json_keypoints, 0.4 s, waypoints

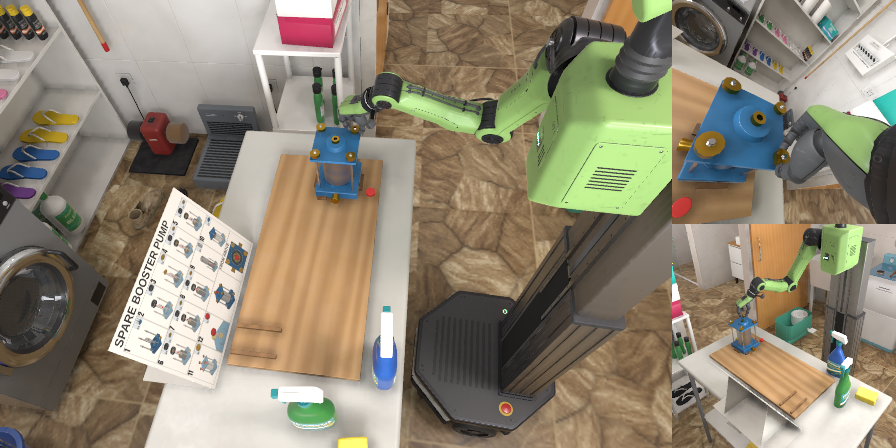R 520 -328 208, -5 -14 -99, 93 -37 0, 9, tips 11 30 124, 17 64 125, 6 44 67, -10 40 58. Base. Camera 340 591 1169, 15 -52 -84, -98 -18 -7
{"arm": {"points": [526.4, -311.9, 326.2, 506.9, -323.1, 207.5, 533.8, -333.8, 207.6], "thumb": [10.7, 30.0, 124.1], "index": [17.2, 64.0, 125.1], "middle": [6.2, 43.9, 66.7], "ring": [-9.7, 40.5, 58.5]}, "base": [0.0, 0.0, 0.000]}

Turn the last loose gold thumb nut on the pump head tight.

{"arm": {"points": [518.2, -330.6, 328.3, 510.7, -325.0, 208.2, 527.0, -336.7, 208.4], "thumb": [21.3, 57.1, 113.5], "index": [20.0, 39.1, 114.7], "middle": [6.2, 45.0, 63.1], "ring": [-9.7, 41.9, 56.3]}}
